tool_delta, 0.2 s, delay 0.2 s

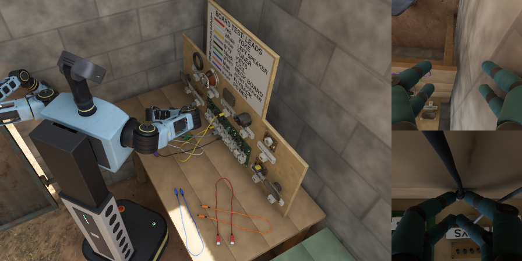R -71 1288 1244, 71 53 46, -54 0 84, 8, tips 18 -8 131, 19 16 131, -19 5 131, -19 -7 130. L -723 1121 1210, 38 88 28, -58 -1 81, 65, tips 19 40 131, 19 -41 131, -19 -41 131, -19 41 131. Base. Camera 1318, 0 75 66, 100 0 0

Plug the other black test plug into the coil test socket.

R488510481491503494492t500503499i500493498m500496498r500503499 L500500500500500500501t500500500i500500500m500500500r500501500 B500500500
